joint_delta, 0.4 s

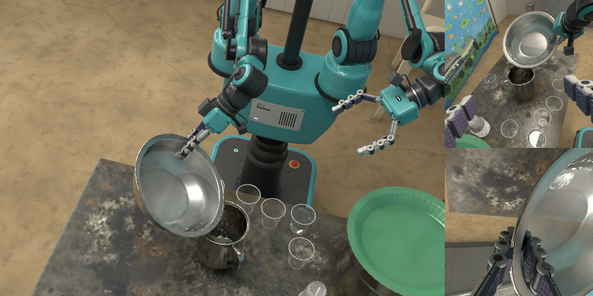R joints -13 12 131 -38 74 101, 548 -213 259, 40 -51 -76, 92 22 33, 11. L joints 25 0 113 61 85 95, 510 159 421, 45 -75 -49, -85 -53 3, 116. Torso joints 125. Camera 1423 -15 1312, -66 -7 -75, -22 97 10

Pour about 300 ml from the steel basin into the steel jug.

R494495502490493514489
